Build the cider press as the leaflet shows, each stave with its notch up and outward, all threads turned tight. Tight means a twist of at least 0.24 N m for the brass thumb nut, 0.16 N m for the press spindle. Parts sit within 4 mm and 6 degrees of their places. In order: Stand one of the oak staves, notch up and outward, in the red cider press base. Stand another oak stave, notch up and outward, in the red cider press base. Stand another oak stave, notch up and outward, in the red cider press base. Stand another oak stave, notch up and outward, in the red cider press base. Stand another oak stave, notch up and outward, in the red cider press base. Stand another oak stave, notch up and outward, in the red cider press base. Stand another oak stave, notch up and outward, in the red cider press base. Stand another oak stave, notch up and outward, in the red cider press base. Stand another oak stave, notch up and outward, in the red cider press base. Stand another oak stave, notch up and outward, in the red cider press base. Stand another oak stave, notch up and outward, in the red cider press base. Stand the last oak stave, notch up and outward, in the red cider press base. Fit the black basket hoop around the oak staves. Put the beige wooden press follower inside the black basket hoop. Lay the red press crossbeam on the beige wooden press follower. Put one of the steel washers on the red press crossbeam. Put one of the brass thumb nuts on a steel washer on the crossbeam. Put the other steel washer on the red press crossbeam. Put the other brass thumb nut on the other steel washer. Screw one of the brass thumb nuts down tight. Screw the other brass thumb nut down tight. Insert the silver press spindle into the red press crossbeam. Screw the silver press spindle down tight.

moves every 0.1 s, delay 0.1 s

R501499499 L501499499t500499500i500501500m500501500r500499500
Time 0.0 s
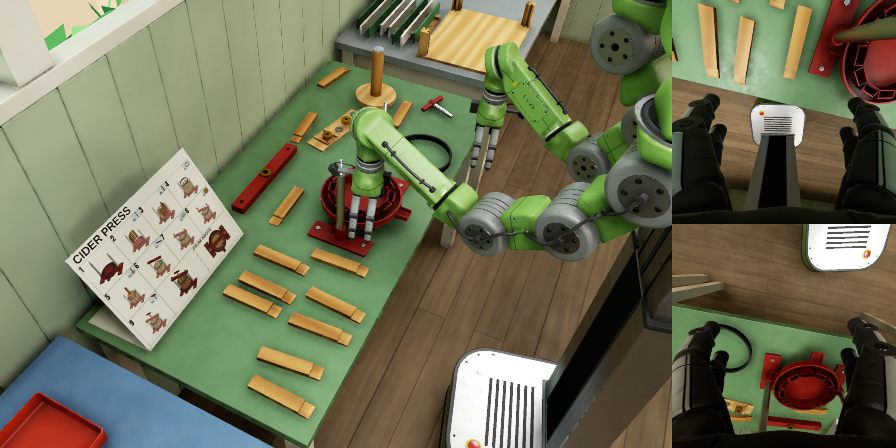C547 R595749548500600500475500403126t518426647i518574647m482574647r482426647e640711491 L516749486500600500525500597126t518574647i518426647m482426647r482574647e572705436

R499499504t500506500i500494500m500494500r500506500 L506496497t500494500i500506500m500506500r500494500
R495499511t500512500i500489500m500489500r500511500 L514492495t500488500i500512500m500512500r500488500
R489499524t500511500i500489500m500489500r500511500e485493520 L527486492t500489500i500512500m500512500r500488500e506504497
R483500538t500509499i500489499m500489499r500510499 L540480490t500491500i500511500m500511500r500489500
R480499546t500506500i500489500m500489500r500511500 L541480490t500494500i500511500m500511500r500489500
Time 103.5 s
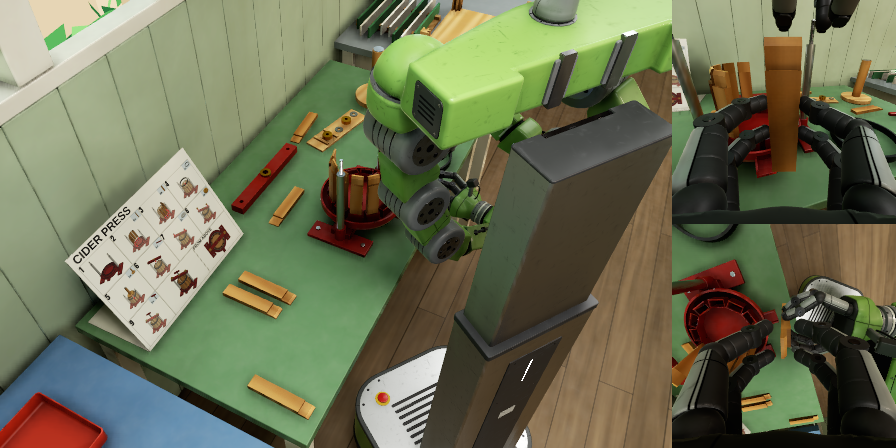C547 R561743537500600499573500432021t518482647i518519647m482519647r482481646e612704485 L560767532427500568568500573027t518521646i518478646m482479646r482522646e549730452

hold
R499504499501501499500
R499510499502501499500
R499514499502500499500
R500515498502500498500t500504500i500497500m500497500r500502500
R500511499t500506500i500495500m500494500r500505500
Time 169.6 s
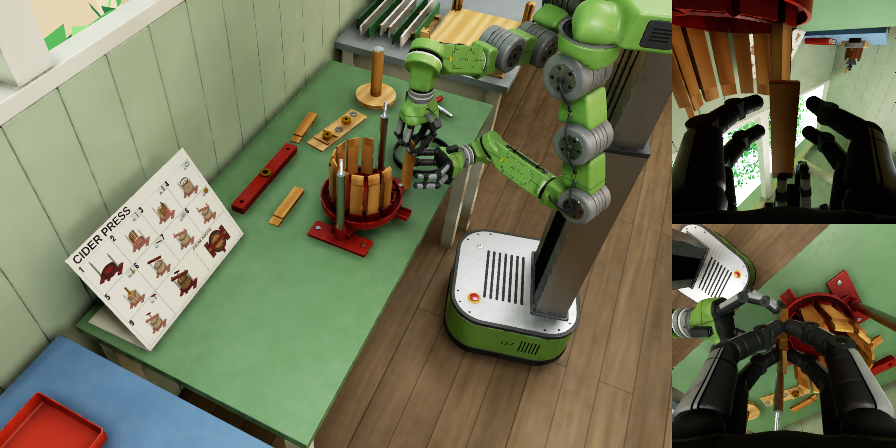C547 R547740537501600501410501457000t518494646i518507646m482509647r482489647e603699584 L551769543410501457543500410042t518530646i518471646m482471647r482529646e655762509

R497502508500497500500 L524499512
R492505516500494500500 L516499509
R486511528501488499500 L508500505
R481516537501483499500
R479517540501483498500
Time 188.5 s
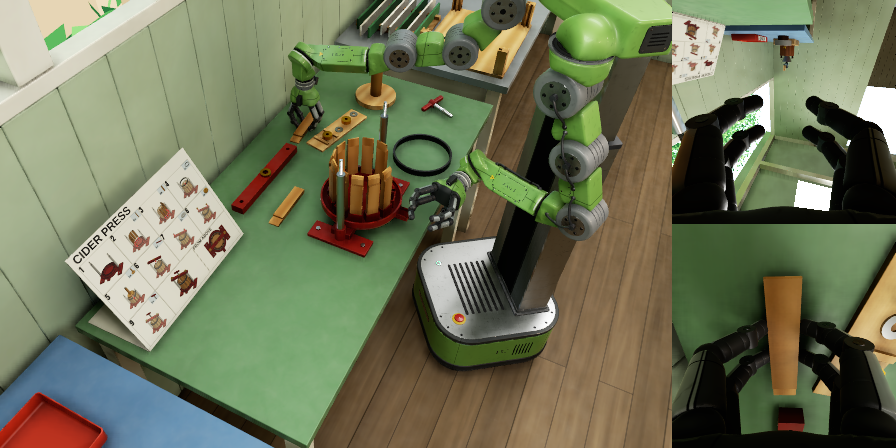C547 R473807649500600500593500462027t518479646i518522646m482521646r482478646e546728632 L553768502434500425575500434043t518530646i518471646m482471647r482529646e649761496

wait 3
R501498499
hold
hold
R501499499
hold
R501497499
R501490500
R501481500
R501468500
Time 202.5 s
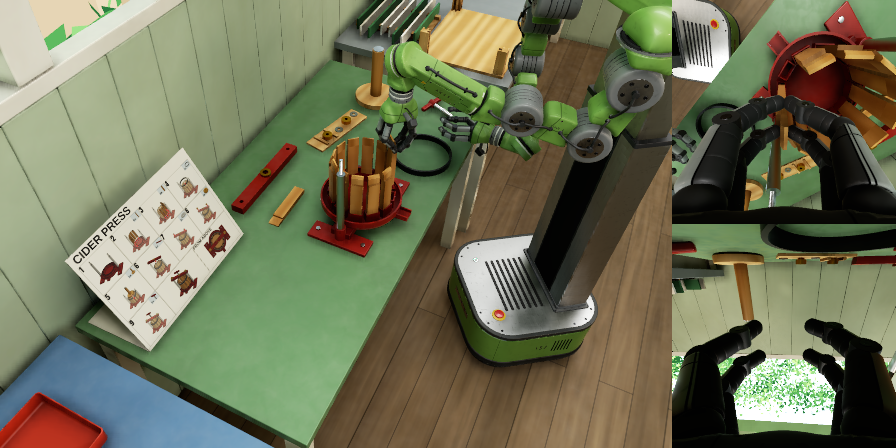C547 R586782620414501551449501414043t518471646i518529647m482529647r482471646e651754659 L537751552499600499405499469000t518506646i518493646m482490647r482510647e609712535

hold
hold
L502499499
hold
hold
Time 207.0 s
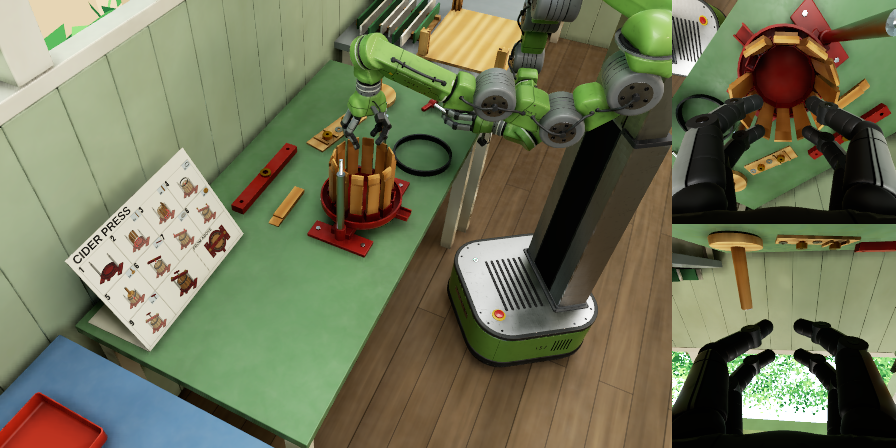C547 R586772620414501551449501414020t518482647i518518647m482518647r482482647e651753662 L517743549499600500405499469043t518529647i518471647m482471646r482529647e591701536

hold
hold
hold
hold
B501501498
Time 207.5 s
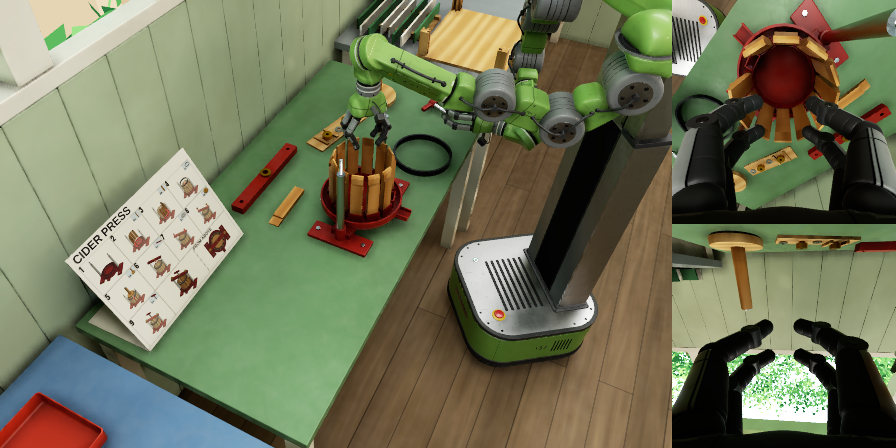C547 R586772620414501551449501414020t518482647i518518647m482518647r482482647e651753662 L517744549499600500405499469043t518529647i518471647m482471646r482529647e591701536

B508506488
B518512472
B528519456
B536525444
B542529436
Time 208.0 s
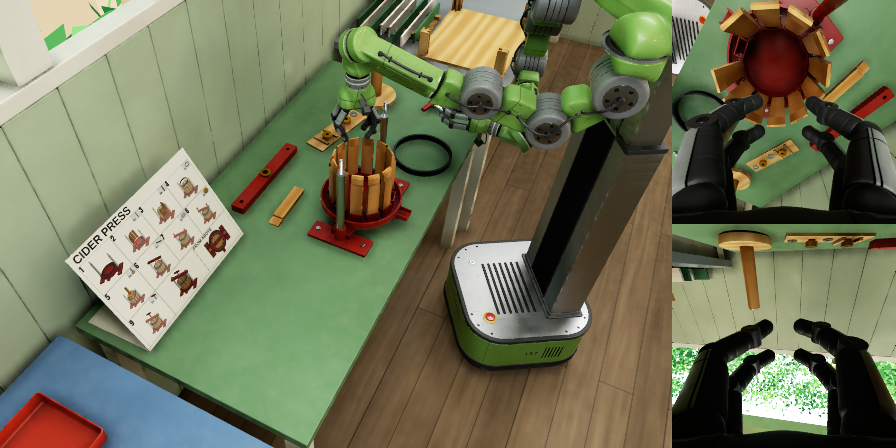C547 R583771621420501559441501420020t518482647i518518647m482518647r482482647e652753657 L508743557499600500402499478043t518529647i518471647m482471646r482529647e582701536

B545529432
B544529431
B541527435
B536524444
B528519456
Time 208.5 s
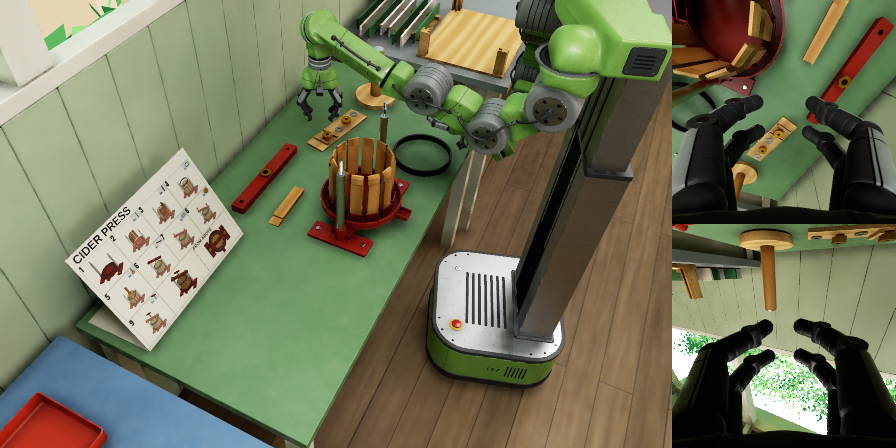C547 R574772624437501577423501437020t518482647i518518647m482518647r482482647e651753642 L485744580500600500400500503043t518529647i518471647m482471646r482529647e554701542

B518513471
B508505487
hold
hold
hold
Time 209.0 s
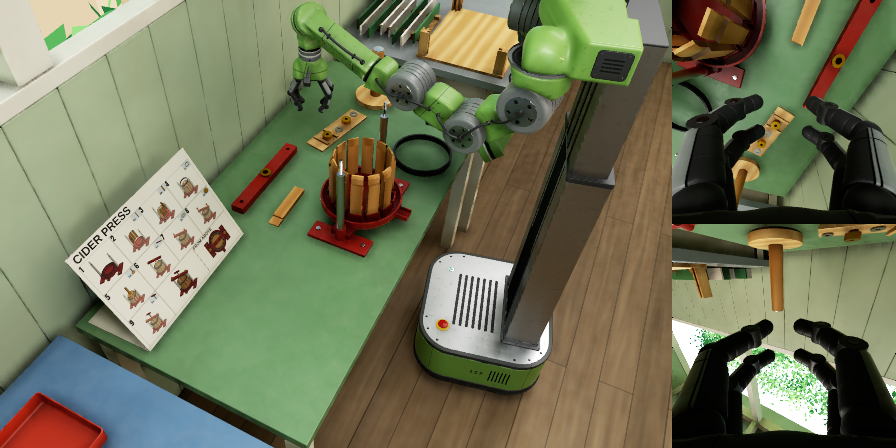C547 R573772626442501582418501442020t518482647i518518647m482518647r482482647e649753637 L481744588500600500401499510043t518529647i518471647m482471646r482529647e544701547

hold
hold
L499501498
hold
hold
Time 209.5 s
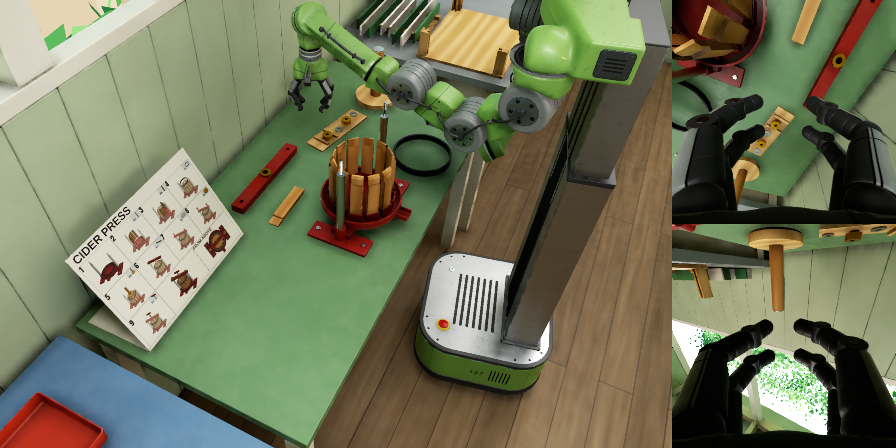C547 R573772626442501582418501442020t518482647i518518647m482518647r482482647e650753637 L481744588500600500401500510043t518529647i518471647m482471646r482529647e543701547

L500506494500501500500
L495517488500503500500
L489532478500506500500
L485543470500509500500
L484551466500510500500
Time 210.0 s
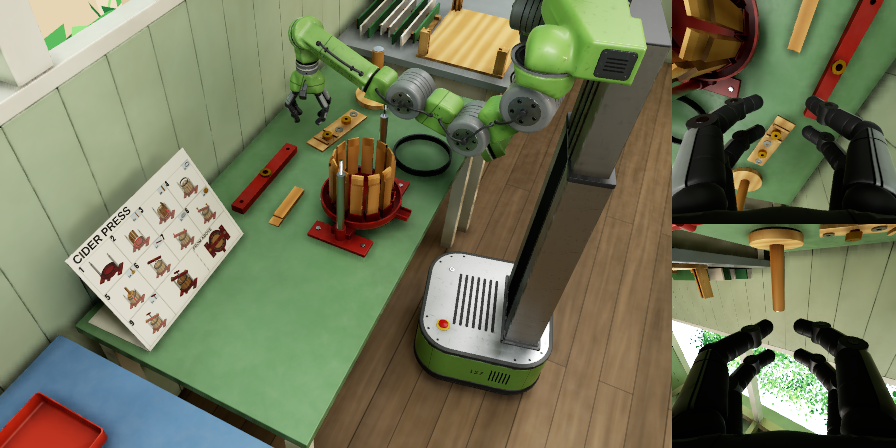C547 R573772626442501582418501442020t518482647i518518647m482518647r482482647e650753637 L478754582500600500401500517043t518529647i518470647m482471646r482529647e543706544

L483552465500510500500
L483553465500510501500
L483553465500510501500
L484552466500510501500
L485547468500509501500
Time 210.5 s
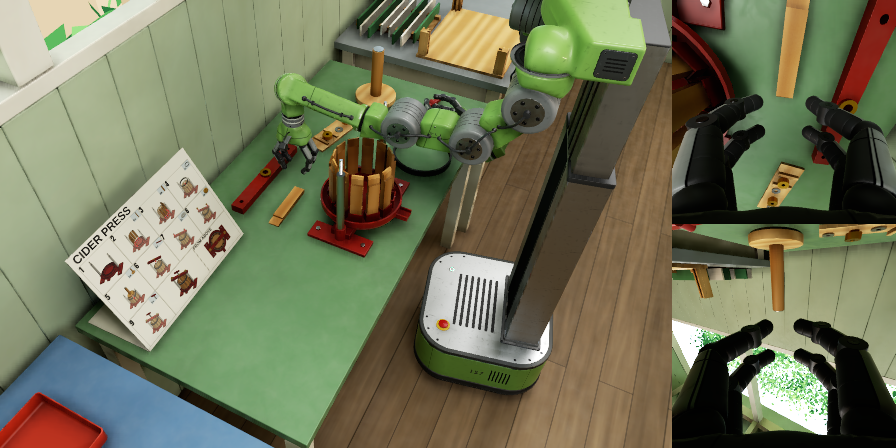C547 R573772626442501582418501442020t518482647i518518647m482518647r482482647e650753637 L468783564500600500406500535043t518529647i518470647m482471646r482529647e540720535

L489536475500507501500
L492521484501505501500
L497510493
hold
hold
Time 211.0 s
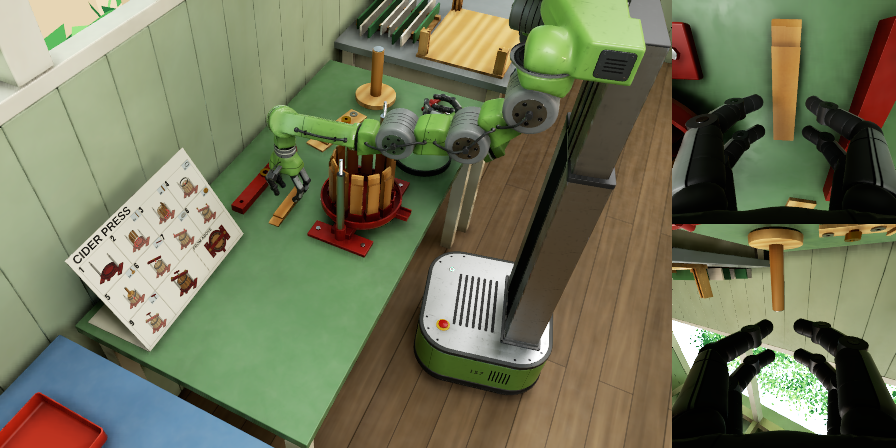C547 R573772626442501582418501442020t518482647i518518647m482518647r482482647e650753637 L464797555500600501410500544043t518529647i518470647m482471646r482529647e536725530

hold
hold
hold
L501498499
hold
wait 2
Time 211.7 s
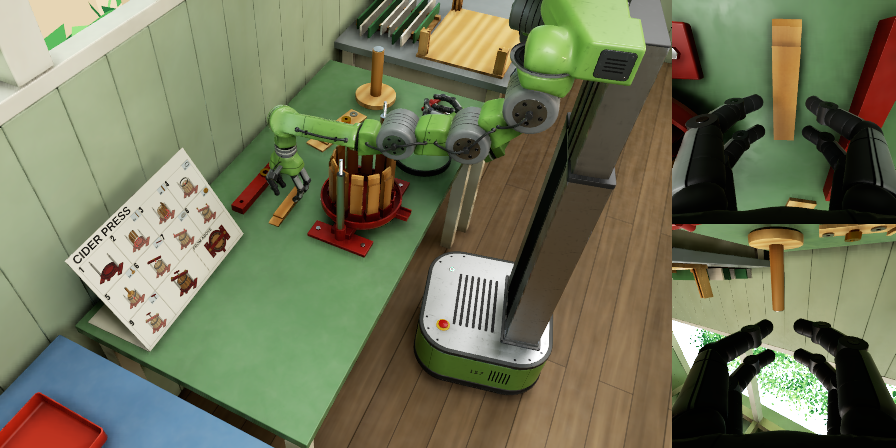C547 R573772626442501582418501442020t518482647i518518647m482518647r482482647e650753637 L464797555500600500410500544043t518529647i518470647m482471646r482529647e537725530

L500504500
L500510500499500500500
L500517499
L500520500t500497500i500503500m500502500r500497500
L501517500t500495500i500505500m500505500r500495500
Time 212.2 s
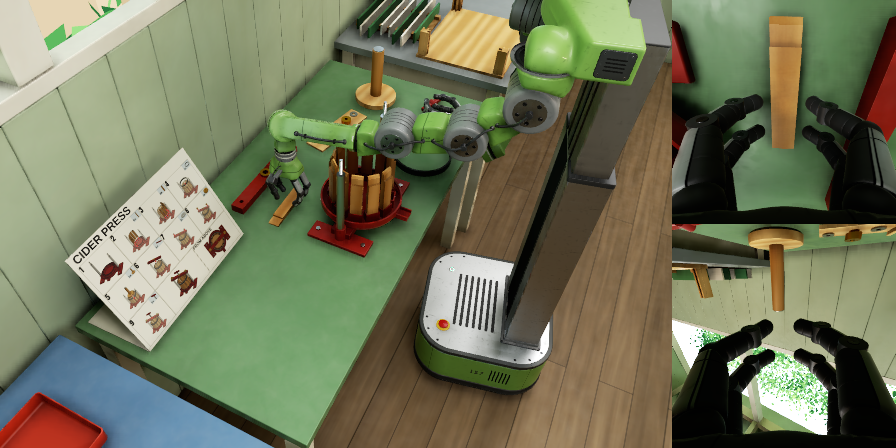C547 R573772626442501582418501442020t518482647i518518647m482518647r482482647e650753637 L463802555500600499410500544043t518529647i518471647m482471646r482529647e535725530

L501510500t500495500i500505500
L501505499t500495500i500505500m500505500r500495500
L501502499t500495500i500505500m500505500r500495500
Lt500498500i500502500m500502500r500498500
Lt500496498i500507498m500506498r500494498
Lt500492497i500512496m500511496r500489496
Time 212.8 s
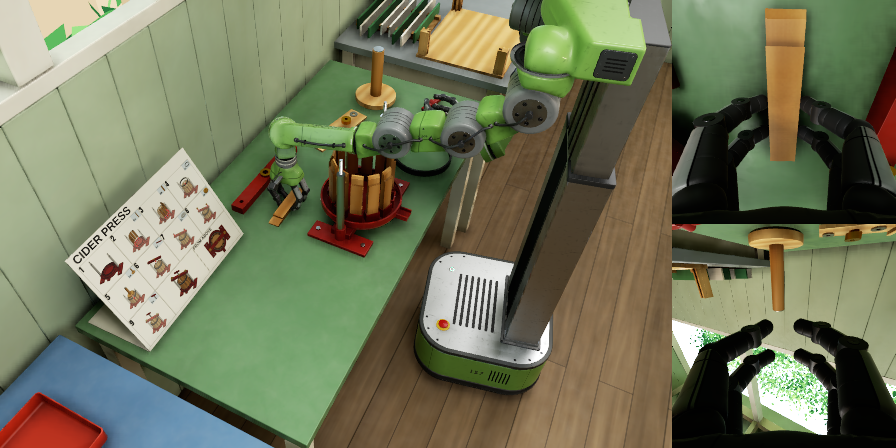C547 R573772626442501582418501442020t518482647i518518647m482518647r482482647e650753637 L463807555500600499410500544028t518522646i518477647m482477646r482522646e534725531

Lt500491497i500514496m500513496r500487496
Li500513496
L501499499
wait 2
L501490500
L501482500
L501478499
L502480499
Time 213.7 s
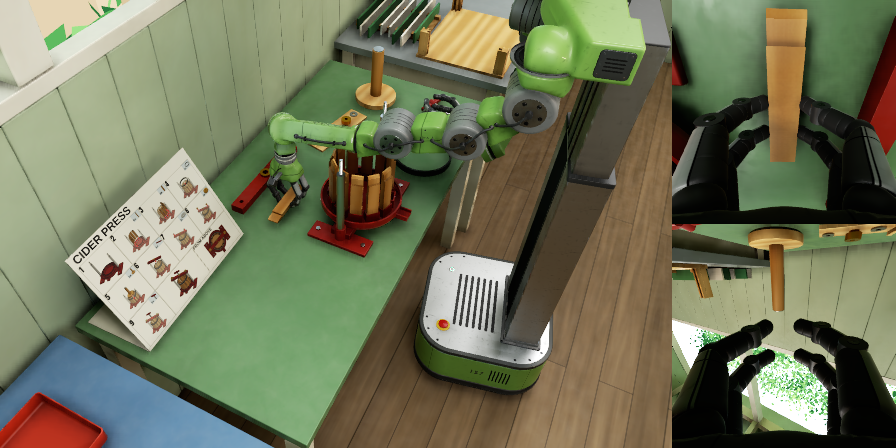C547 R573772626442501582418501442020t518482647i518518647m482518647r482482647e650753637 L463802555500600500410500544027t518521646i518478646m482478646r482522646e535725531

L501487499
hold
hold
hold
hold
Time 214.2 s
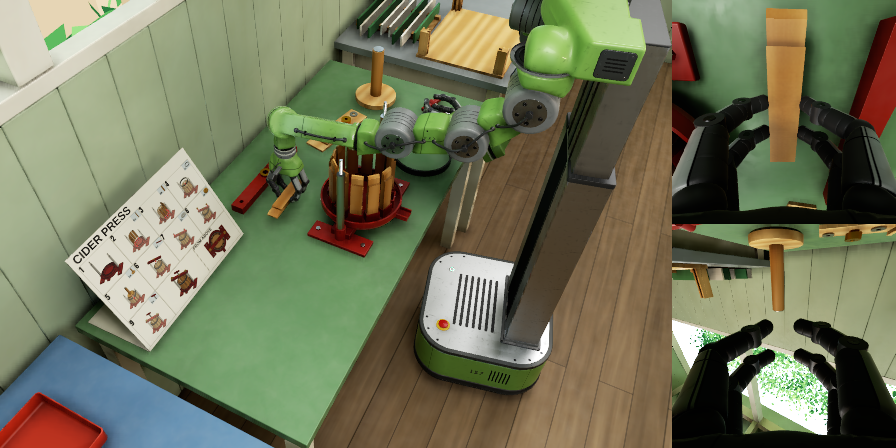C547 R573772626442501582418501442020t518482647i518518647m482518647r482482647e650753637 L463798555500600500410500544027t518522646i518478646m482478646r482522646e536725530

hold
R501496499e500497499 L501496499e499493500
R501491499e500492499 L501490499e499488500
R501485499e500485499 L501484500e499483500
R502480499e500480500 L502480500e499479500
R502475499e500477500 L501474499e499476500
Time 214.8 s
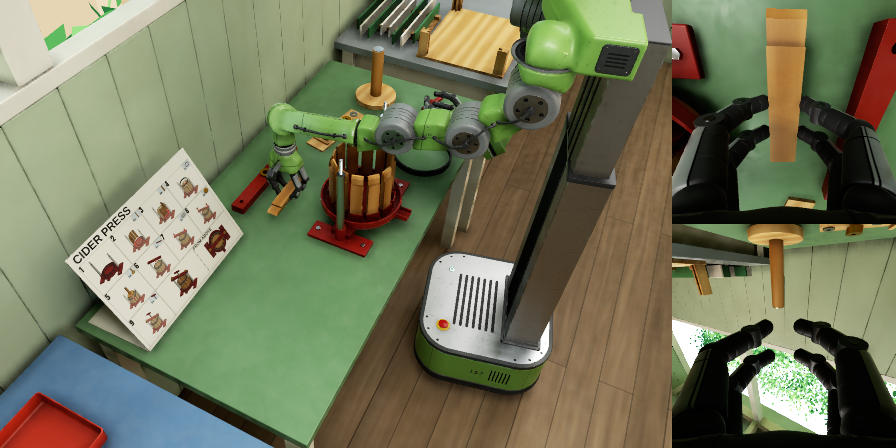C547 R573768626442501582418501442020t518482647i518518647m482518647r482482647e650749637 L463795555500600500410500544027t518521646i518478646m482478646r482522646e536720530

R501471499e501476500 L501470499e499475500
R501472499e501476500 L501471499e499475500
R501475499e501477500 L501475499e499476500
R501477499e500478499 L501477499e499477500
R501478499e500478499 L501477500e499477500
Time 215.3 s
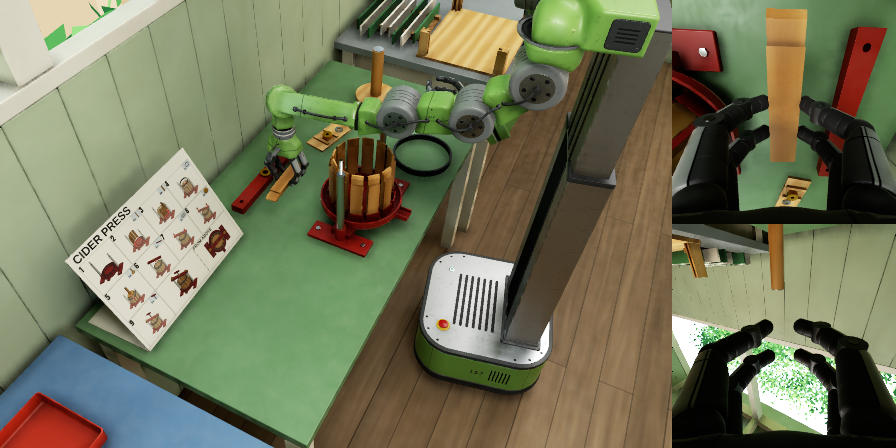C547 R573754626442501582418501442020t518482647i518518647m482518647r482482647e650737637 L463781555500600500410500544027t518522646i518478646m482478646r482522646e536708530

R502477499e500478500 L501476500e499476500
R502477499e500478500 L501477499e499476500
R501478499e501478499 L501478499e499477500
R501478499e501478499 L502478499e499477500
R502477499e501478499 L501476499e499477500
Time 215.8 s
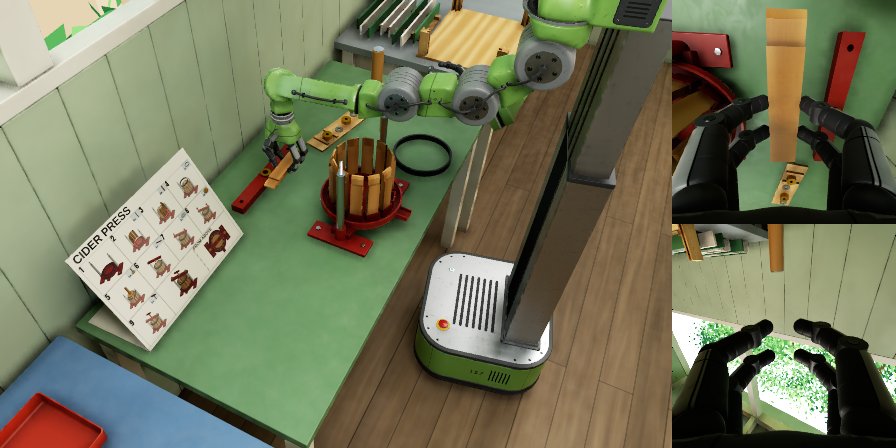C547 R573742626442501582418501442020t518482647i518518647m482518647r482482647e650725637 L463769555500600500410500544027t518521646i518478646m482478646r482522646e536695530

R502478499e500478500 L501477499e499477500
R501478499e501478499 L501477499e499477500
R501480499e501479499 L501480500e499478501
R501485499e500480498 L501484500e498479501
R502491499e500487499 L502491499e498486501
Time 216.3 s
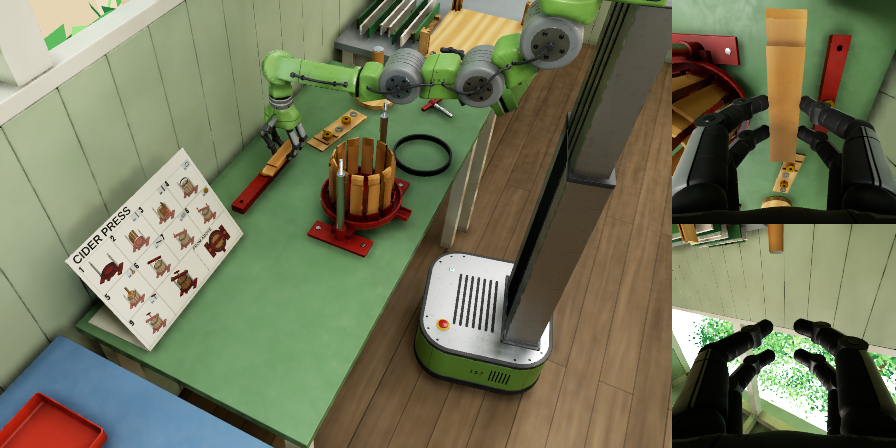C547 R573730626442501582418501442020t518482647i518518647m482518647r482482647e650713637 L463757555500600500410500544027t518522646i518478646m482478646r482522646e536684530

Le499495500
hold
hold
hold
hold
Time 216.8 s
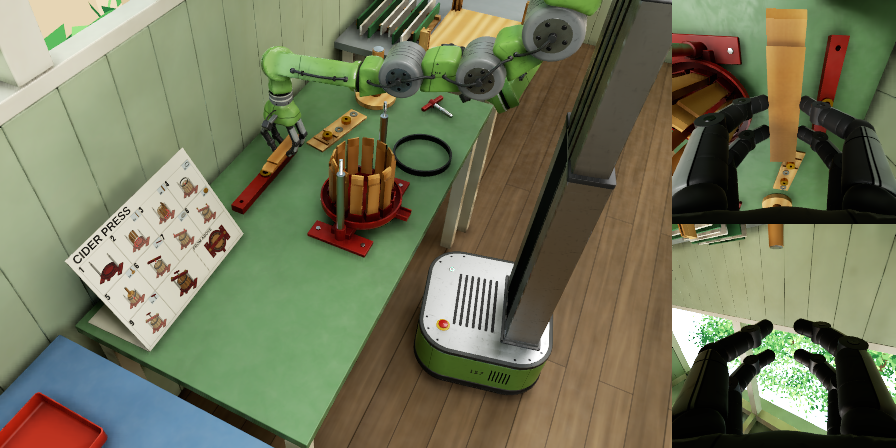C547 R573728626442501582418501442020t518482647i518518647m482518647r482482647e649709637 L463755555500600500410500544027t518522646i518478646m482478646r482522646e536680530

L509495496496503502500
R501499499 L519492492491506504500
Re501501499 L534488486484512506500e540526501
L547483480476517507500
L555481476471519508500
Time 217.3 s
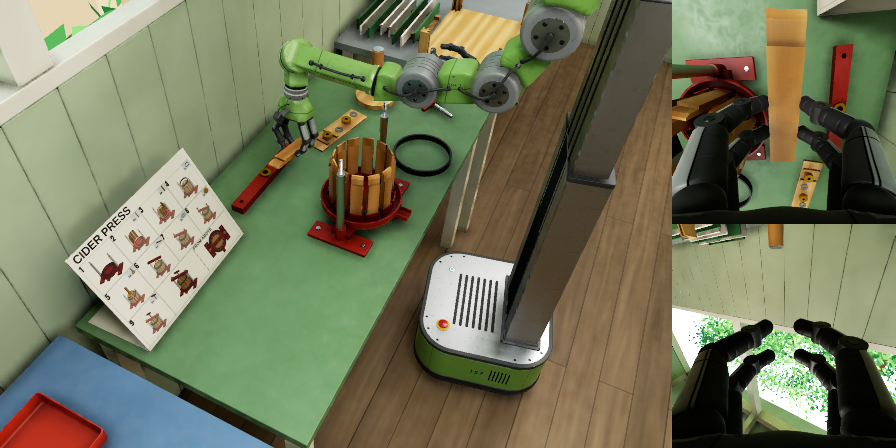C547 R572728626442501582418501442020t518482647i518518647m482518647r482482647e650710637 L473751550492598483417502555027t518521646i518478646m482478646r482522646e546687530

L556482474469519510500
L555484473469516514500
L555487471469514519500e571525474
L555491469470513525500
L555496467472514529500
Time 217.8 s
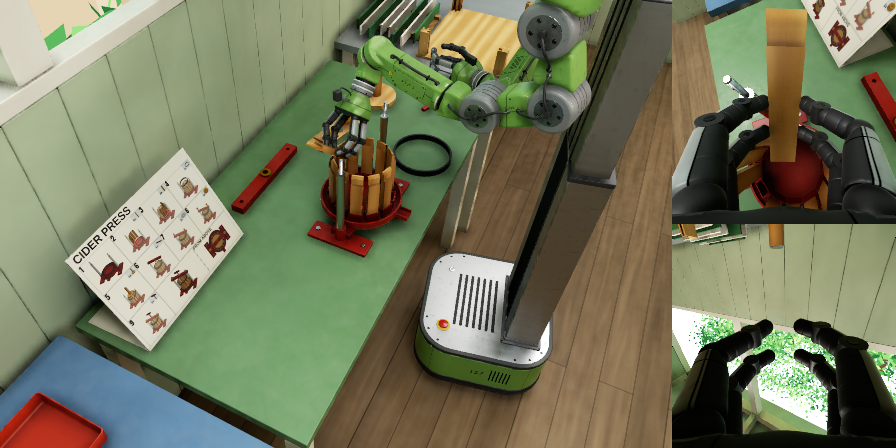C547 R573728626442501582418501442020t518482647i518518647m482518647r482482647e650710637 L501742535456569443433517572027t518521646i518478646m482478646r482522646e583700523

L554503465477515531500
L551512462482516532500
R498499492502500494500 L543521460489517530500
R494498482504500487500 L535527461495517527500
R487497467507499477500 L525524469498514520500
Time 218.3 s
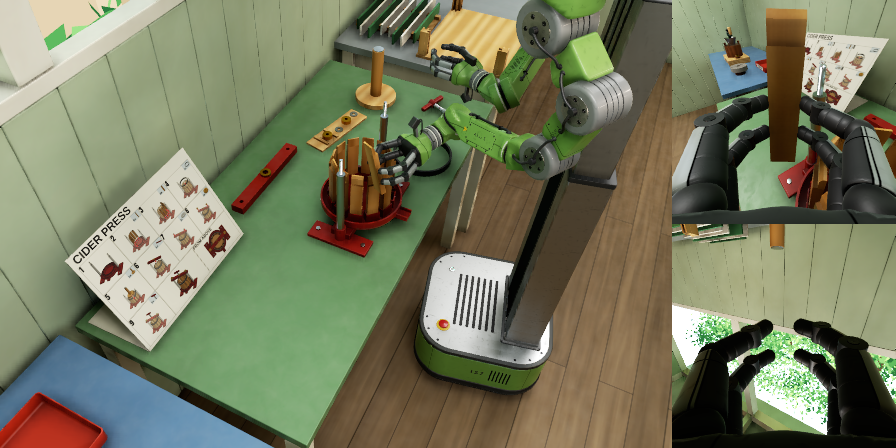C547 R573728623442502582419507442020t518482647i518518647m482518647r482482647e649710637 L526746516416514448448508585027t518521646i518478646m482478646r482522646e613707491

R482496456510498468500 L515517480500509513500
R483496457510498468500 L506509490501504506500
R487497465508497473500 L502504497500501502500
R489497469507496477500e484496473 Le499502501
R489497469507496476500
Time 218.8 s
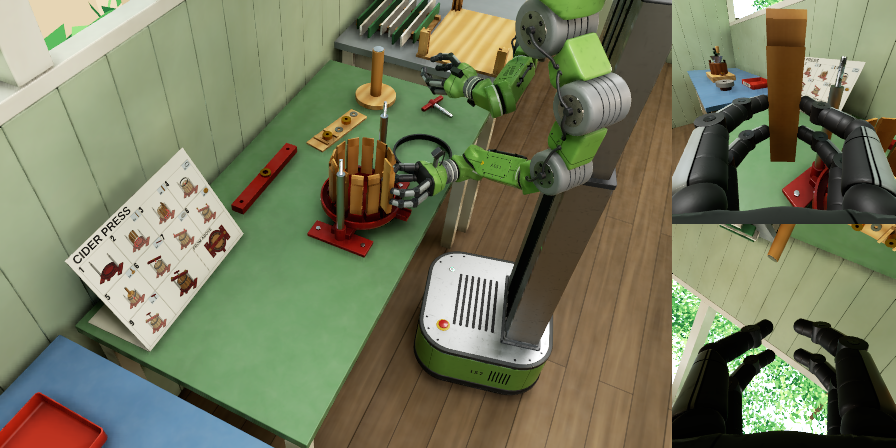C547 R565727603445518581437554445020t518482647i518518647m482518647r482482647e638715621 L531752509409499458458500591027t518521646i518478646m482478646r482522646e616707479

R486497461508494471500
R483496453509492466500
R481495447510489462500
R480494444510486460500
R479494443509484459500
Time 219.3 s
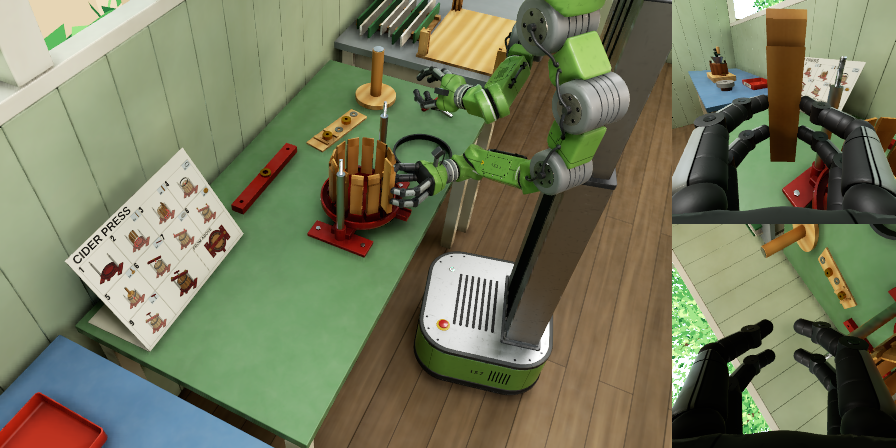C547 R556726579450536579488587452020t518482647i518518647m482519647r482482647e626701600 L532752509409499458458500591027t518521646i518478646m482478646r482522646e616708479

R479495443509482459500
R479495443508480460500
R479494442507478461500
R479495443505476462500
R479495443504474463500e471472455 Le500501500
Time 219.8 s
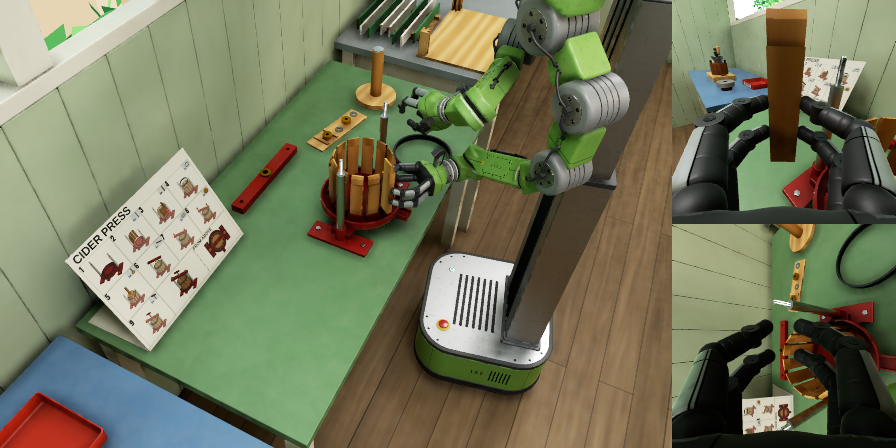C547 R545723548460557571564574477020t518482647i518518647m482519647r482482647e610687572 L531752509409499458458500591027t518521646i518478646m482478646r482522646e616708479

R478495443504473464500e470471455
R478495443503471465500e470475456 Le500499499
R480495447501472468500e472480461 Le500497501
R482495451500473472500
R485497460499477477500
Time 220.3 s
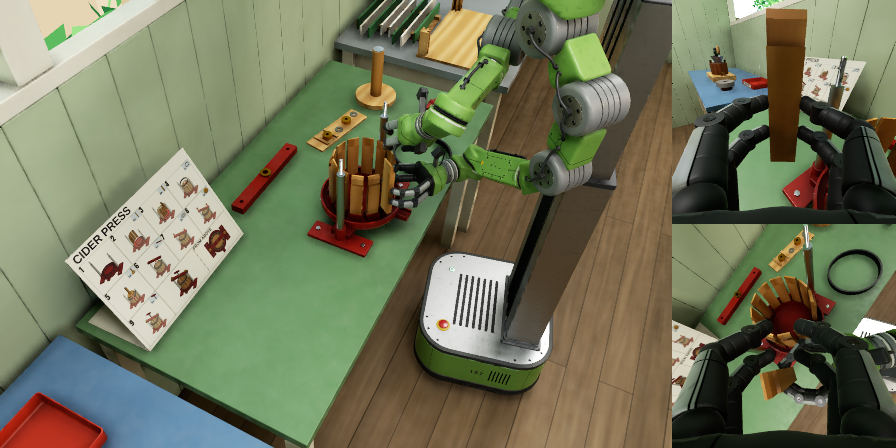C547 R534722518471575559596520522020t518482647i518518647m482519647r482482647e594672548 L531752509409499458458500591027t518521646i518478646m482478646r482522646e616707479

R489497471498483484500
R494499483498489491500
hold
hold
R501500501
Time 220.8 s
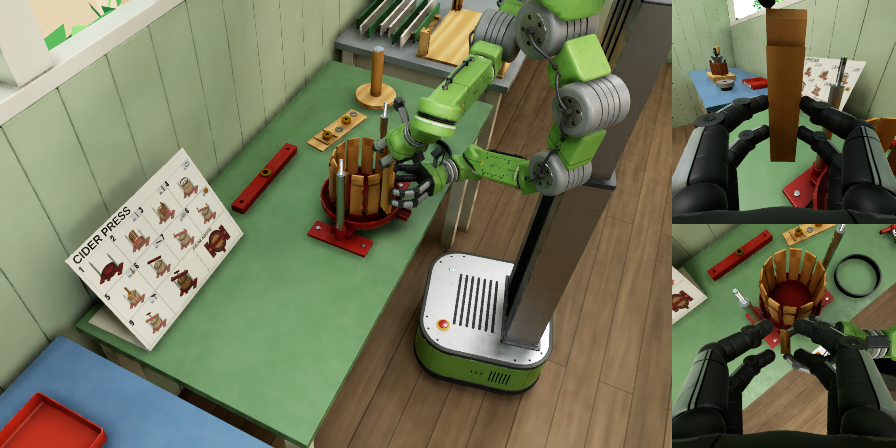C547 R529721506475581553591500542020t518482647i518518647m482519647r482482647e587664538 L531752509409499458458500591027t518521646i518478646m482478646r482522646e616707480

hold
hold
hold
R501499502
R502499503 L501499502
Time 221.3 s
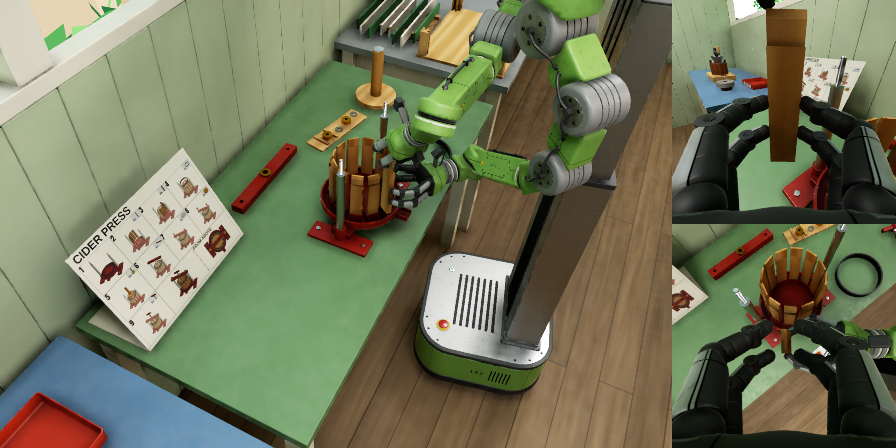C547 R529721506475581553591500542020t518482647i518518647m482519647r482482647e587664538 L531752509409499458458500591027t518521646i518478646m482478646r482522646e616707480

R502500504
hold
hold
hold
R500503503
R499507506
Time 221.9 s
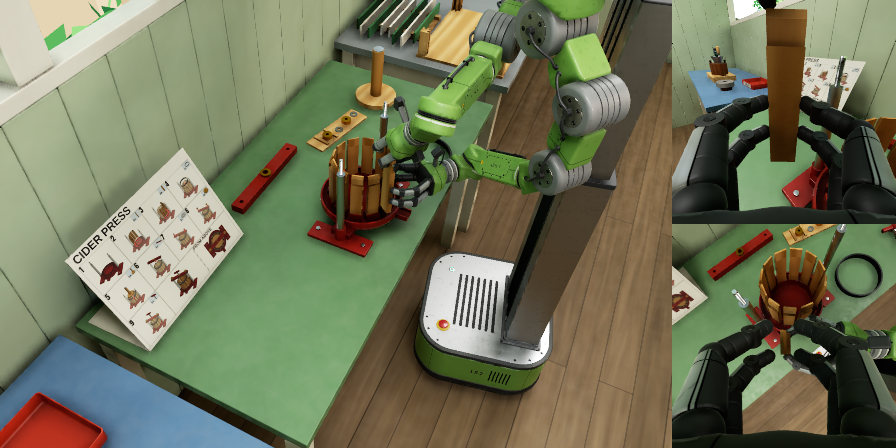C547 R529721507475581553591500542020t518482647i518518647m482519647r482482647e587665539 L531752509409499458458500591027t518521646i518478646m482478646r482522646e616708480

R497510509
R497511510t500504500i500497500m500497500r500503500
R498509508500500499500t500506500i500494500m500495500r500505500
R499505504t500506500m500495500r500505500
Rt500506500i500494500m500494500r500505500
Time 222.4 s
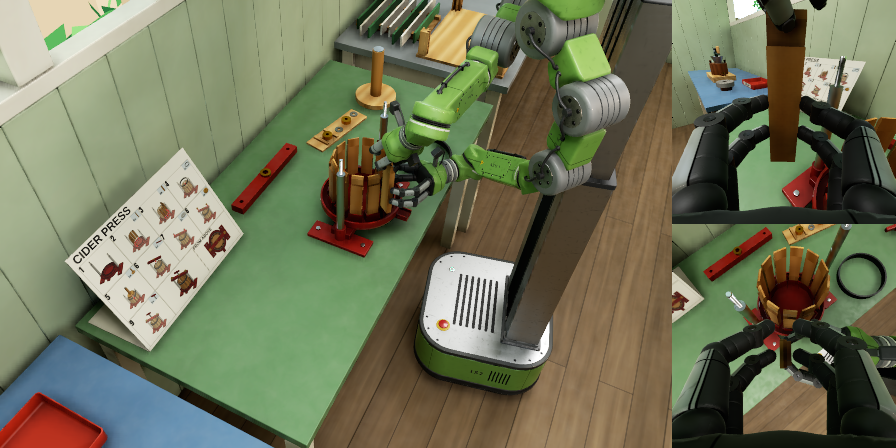C547 R528726510476581553591500542015t518485647i518516647m482516647r482484647e586669541 L531752509409499458458500591027t518521646i518478646m482478646r482522646e616708480

Rt500506500i500494500m500494500r500505500
Rt500506500i500494500m500494500r500505500
R502499502t500506500i500494500m500494500r500505500
Rt500502499i500497499m500496499r500503499
Rt500504497i500493496m500492496r500508496 Lt500494498i500509497m500508498r500491497
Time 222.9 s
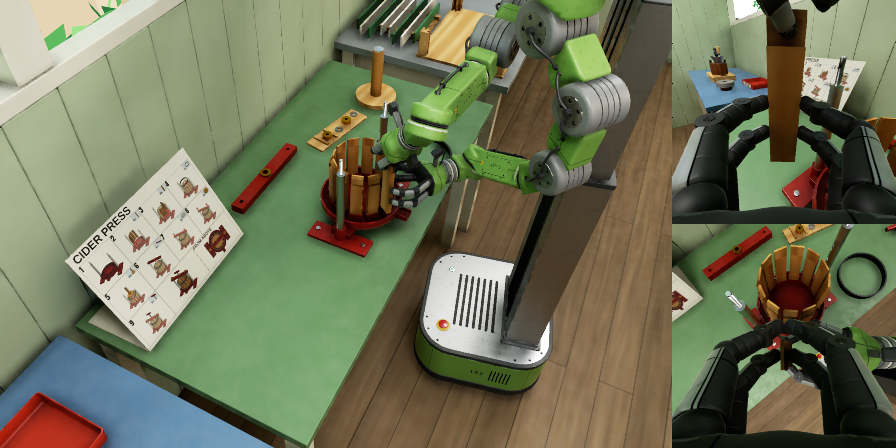C547 R527727510476582553591499542000t518494647i518508647m482510648r482489647e586669541 L531752509409499458458500591027t518522646i518478646m482478646r482522646e616708480

R501499501t500503497i500494496m500493496r500507496 Lt500498499i500503499m500503499r500497499
R501498501t500502498i500496498m500495497r500506497 Lt500501500i500499500m500499500r500501500
Rt500502499 Lt500501500i500499500m500499500r500501500
L502499501t500502500i500498500m500498500r500502500
Lt500502500i500498500m500498500r500502500
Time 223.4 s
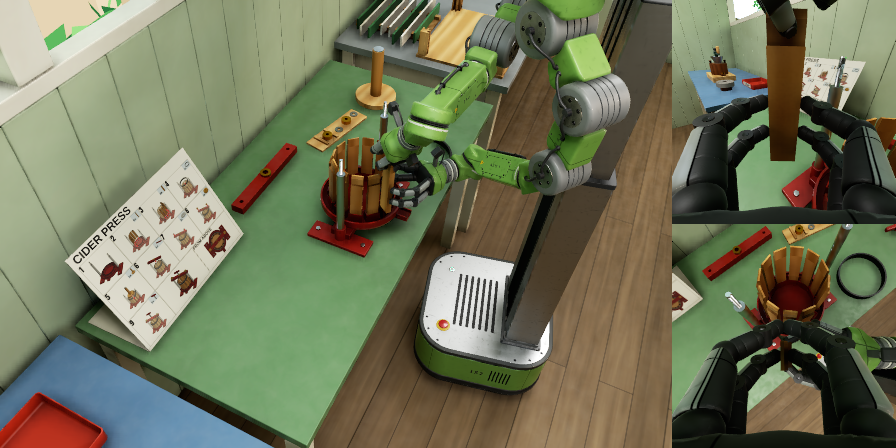C547 R527727511476581553591499542000t518494646i518507646m482510647r482490647e586669541 L531752509409499458458500591030t518523646i518477646m482477646r482523646e616708480

Rr500505498 L501499501t500505500i500495500m500495500r500505500
Lt500505500i500495500r500505500
hold
Lm500498500
hold
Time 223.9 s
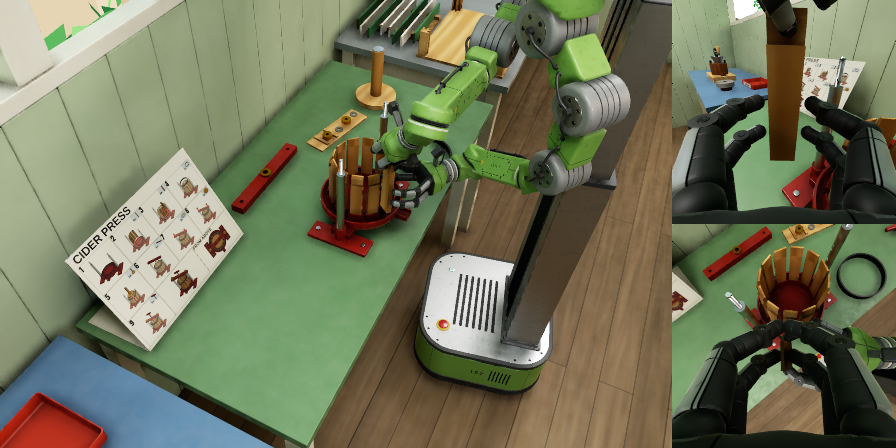C547 R527727511476582553591499542000t518494646i518507646m482510647r482490647e586669541 L531752509409499458458500591041t518529646i518471646m482472646r482528646e616707480

hold
L510499505
L520499507
L524499501
R502500502e500498499 L522500489e484497481
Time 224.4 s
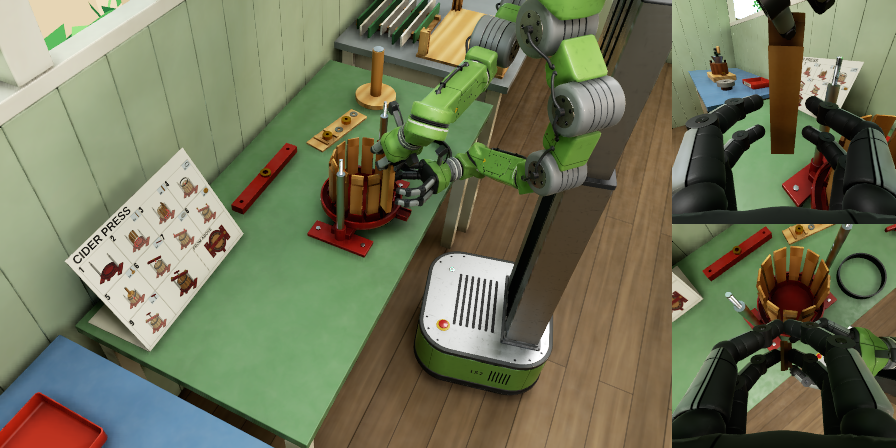C547 R528727511476582553591499542000t518494646i518507646m482510647r482490647e586669541 L535751511409499458458500591042t518529646i518471646m482471646r482529646e612707478

R506501507499500500500e505507507 L510500470
R512503514e511515516 L497500455
R520508527497502499500 L494499459
R526513539495505499500 L497499471
R527520549496512499500 L499500485
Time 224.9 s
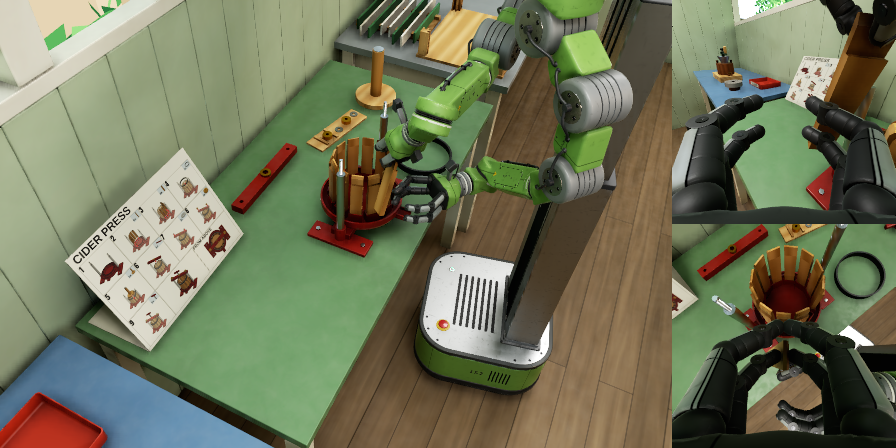C547 R532729516477583551591500542000t518494646i518507646m482510647r482490646e590675549 L538752495409499458458500591042t518529646i518471646m482471646r482529646e620702469

R525526553498521500500e513517536 Le524510498
R514530550501528500500e501508524 Le512511492
R501529541504530499500e486504510 Le509512492
R491523529505527498500 Le508511491
R488516520505521498500 L500500499
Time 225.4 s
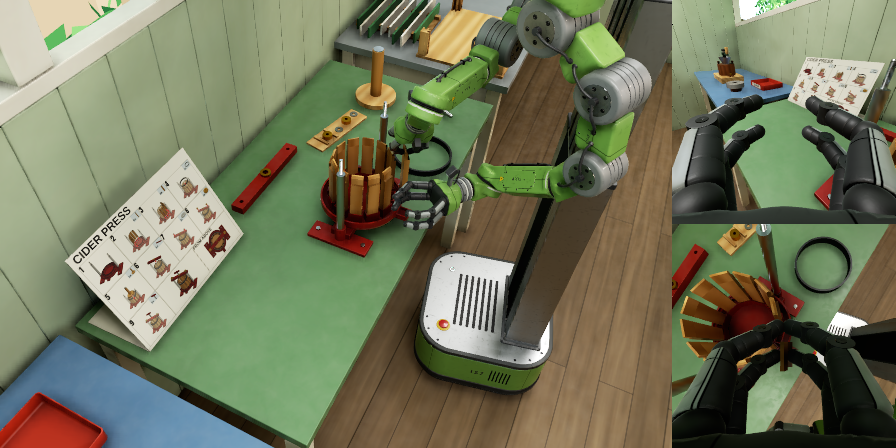C547 R542742542497584554600501504000t518494646i518507646m482510647r482490646e594684565 L538752491409499458458500591042t518529646i518471646m482471646r482529646e630701472

R490510513503515498500 Le508512491
R493506509502509499500 Le508512492
R496502506501505500500 Le508512492
R499500503 Le509512492
Le509512492
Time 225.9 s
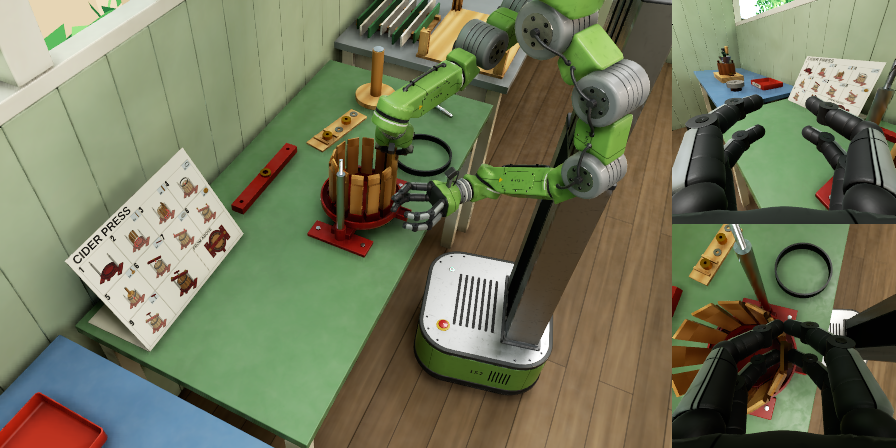C547 R537748548514581557598499479000t518494646i518507646m482510647r482490646e585684564 L537752491409499458458500591042t518529646i518471646m482471646r482529646e629701472

Le509512492
Le509512492
Le509512492
hold
hold
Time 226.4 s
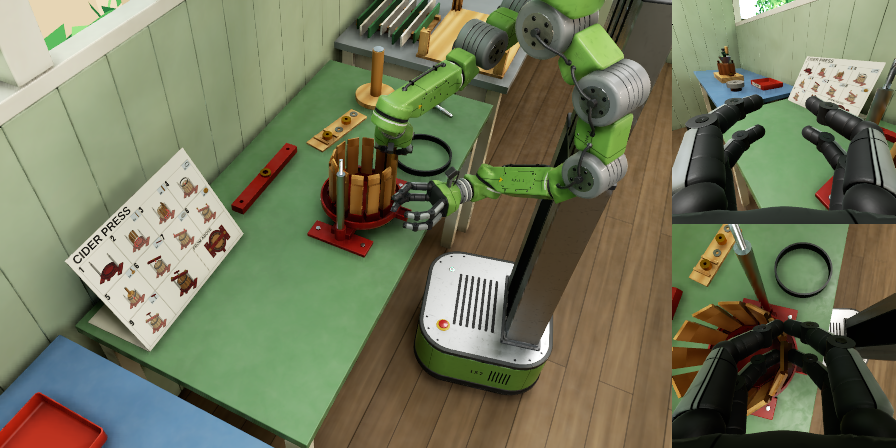C547 R537748548514581557598499479000t518494646i518507646m482510647r482490646e585684564 L537752491409499458458500591042t518529646i518471646m482471646r482529646e630701472

hold
hold
hold
hold
hold
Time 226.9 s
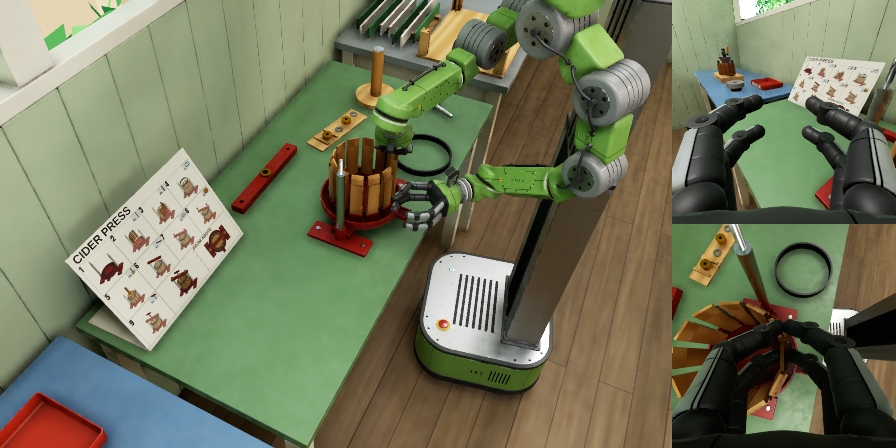C547 R537748548513581557598499479000t518494646i518507646m482510647r482490646e585684564 L537752491409499458458500591042t518529646i518471646m482471646r482529646e630701472

hold
hold
hold
hold
R501501501500499500500
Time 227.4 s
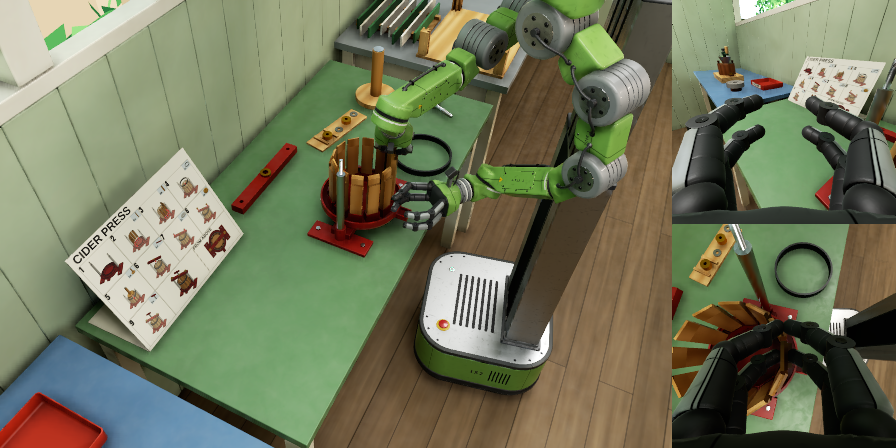C547 R537748548513581557598499479000t518494646i518507646m482510647r482490646e585684564 L537752491409499458458500591042t518529646i518471646m482471646r482529646e630701472

R501502501
R502504501500498500500
R501505500
R501508501
R501509501
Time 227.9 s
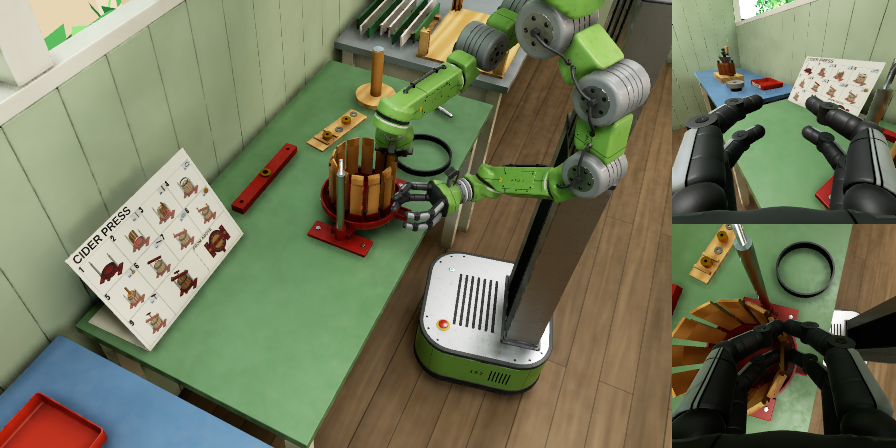C547 R537750548512581558598499481000t518494646i518507646m482510647r482490646e585685564 L537752491409499458458500591042t518529646i518471646m482471646r482529646e630701472

R501507501
R501505500
hold
R501500501
hold
